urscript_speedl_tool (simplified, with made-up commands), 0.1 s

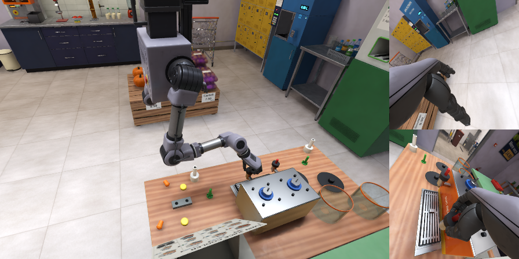R 327 836 670, 0 100 1, 97 1 -23, 33, tips 15 23 124, 23 70 125, 5 70 125, -12 41 57, -27 39 52. L 73 745 1314, 0 100 0, -65 0 -76, 96, tips 15 12 123, 26 -105 124, 5 -106 125, -16 -106 122, -40 -102 103. Base. Camera 1038, 2 64 77, 100 -3 0

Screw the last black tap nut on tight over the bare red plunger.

right: speedl(in_tool([0.000, 0.000, 0.000, -0.02, -0.02, 2.03]), a=5)
right: rq_move(208)
right: set_thumb([0.000, 0.000, 0.000])
right: set_index([0.000, 0.000, 0.000])
right: set_middle([0.000, 0.000, 0.000])
right: set_ring([0.000, 0.000, 0.000])
right: set_little([-0.002, 0.009, -0.016])
left: speedl(in_tool([0.000, 0.000, 0.000, 0.00, 0.00, 0.00]), a=5)
left: rq_move(0)
left: set_thumb([0.000, 0.000, 0.000])
left: set_index([0.000, 0.000, 0.000])
left: set_middle([0.000, 0.000, 0.000])
left: set_ring([0.000, 0.000, 0.000])
left: set_little([0.000, 0.000, 0.000])
set_base([0.000, 0.000, 0.00])
